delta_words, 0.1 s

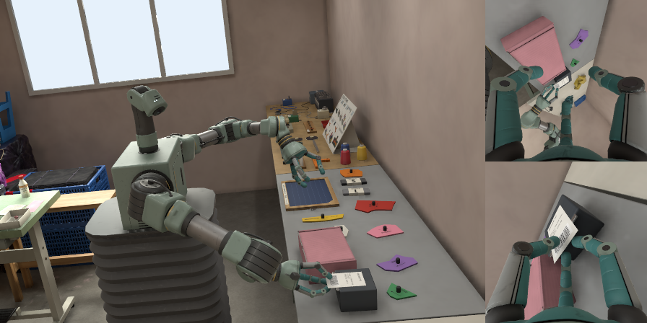R 166 861 1292, 95 31 -4, -31 95 2, 23, tips 0 -20 147, 16 10 147, -17 10 147. L 181 657 1659, 45 74 -50, 89 -33 31, 80, tips 0 48 147, 42 -24 147, -41 -24 146. Base. Camera 934, -3 32 95, 99 11 0

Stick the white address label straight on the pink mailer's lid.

R right 0 close 1t500502500i498499500m502499500 L right 0 open 1t500500500i500500500m500500500 B500500500
